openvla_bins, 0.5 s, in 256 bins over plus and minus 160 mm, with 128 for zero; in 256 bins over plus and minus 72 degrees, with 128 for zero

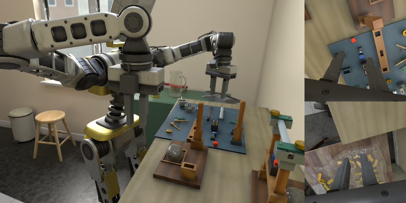R -36 43 488, -2 94 34, 94 13 -31, 20. L 267 -32 879, -2 94 34, -63 -28 73, 41. Base. Camera 532, 2 -94 -34

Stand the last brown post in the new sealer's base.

128 128 128 128 128 128 46 164 128 140 127 163 140 95 128 128 128
